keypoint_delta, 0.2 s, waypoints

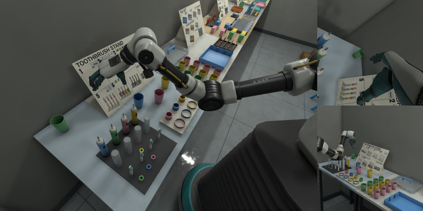R -162 400 439, -26 94 22, -88 -14 -45, 96, tips 15 -12 123, 23 106 124, 6 106 125, -10 40 66, -21 39 60. Base. Camera 643, 6 76 65, 100 -8 0

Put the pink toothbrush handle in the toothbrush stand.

R491497487527504475513510505t500500500i500500500r500500500l500500500 B500500500
